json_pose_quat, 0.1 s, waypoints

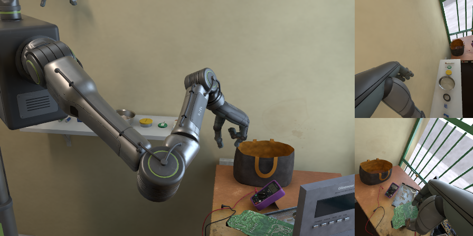R 544 -493 368, 1 6 -100, 90 -44 -2, 22, tips 18 26 148, 19 81 149, 7 52 89, -12 48 78, -26 46 71. L 338 366 761, 0 0 -100, -100 0 0, 114, tips 18 13 147, 25 -124 148, 5 -124 149, -15 -125 145, -33 -123 122. Camera -229 -1247 889, 55 74 -38, 80 -60 0
{"right": {"position": [0.544, -0.493, 0.368], "rotation": [0.024, -0.847, -0.530, -0.021], "gripper": 0.022, "thumb": [0.018, 0.026, 0.148], "index": [0.019, 0.081, 0.149], "middle": [0.007, 0.052, 0.089], "ring": [-0.012, 0.048, 0.078], "little": [-0.026, 0.046, 0.071]}, "left": {"position": [0.338, 0.366, 0.761], "rotation": [0.000, 0.707, -0.707, -0.001], "gripper": 0.114, "thumb": [0.018, 0.013, 0.147], "index": [0.025, -0.124, 0.148], "middle": [0.005, -0.124, 0.149], "ring": [-0.015, -0.125, 0.145], "little": [-0.033, -0.123, 0.122]}}

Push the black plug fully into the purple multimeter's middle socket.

{"right": {"position": [0.571, -0.472, 0.311], "rotation": [0.043, -0.914, -0.400, -0.045], "gripper": 0.008, "thumb": [0.018, 0.036, 0.148], "index": [0.019, 0.073, 0.149], "little": [-0.025, 0.046, 0.072]}, "left": {"position": [0.338, 0.367, 0.761], "rotation": [0.000, 0.707, -0.707, 0.000]}}
